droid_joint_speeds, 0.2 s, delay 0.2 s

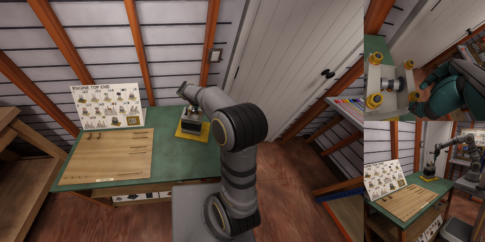R joints -13 20 2 98 -43 59 97, 524 20 231, 1 0 -100, 50 -87 1, 15, tips 13 20 104, 13 59 105, 5 36 62. Torso joints 577. Base. Camera 17 154 745, 65 -4 -76, -6 -100 0

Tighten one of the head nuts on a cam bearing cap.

[0.45, -0.02, 0.22, -0.13, 0.60, -0.51, -1.60, 0.81, 0.000, 0.000, 0.000, 0.000, 0.000, 0.000, 0.000, 0.000, 0.000, 0.000, 0.000, 0.000, 0.00]
